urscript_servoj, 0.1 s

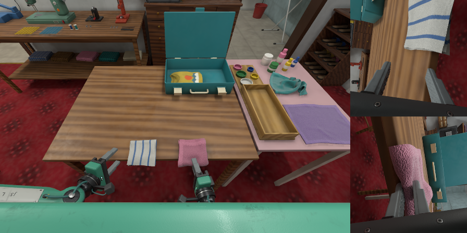R joints 11 39 -86 125 -65 -73 3, 369 -80 8, 96 20 -20, 21 0 98, 14. L joints 54 72 -122 138 -50 -61 26, 379 249 42, 86 -29 -42, -43 2 -90, 59. Torso joints 630. Base. Head 0 52. Camera 127 1 634, 62 0 -79, 0 -100 0
servoj([0.2004, 0.6880, -1.4958, 2.1767, -1.1288, -1.2822, 0.0563]) # right
rq_move(222) # right
servoj([0.9415, 1.2636, -2.1322, 2.4125, -0.8715, -1.0559, 0.4583]) # left
rq_move(119) # left
set_torso([0.630])
set_base([0.000, 0.000, 0.0000])
set_head([0.0012, 0.9014])

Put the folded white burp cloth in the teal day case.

servoj([0.2001, 0.6857, -1.4957, 2.1750, -1.1275, -1.2826, 0.0552]) # right
rq_move(238) # right
servoj([0.8674, 1.2421, -2.1383, 2.3528, -1.0647, -1.1045, 0.5457]) # left
rq_move(112) # left
set_base([0.000, 0.000, -0.0001])
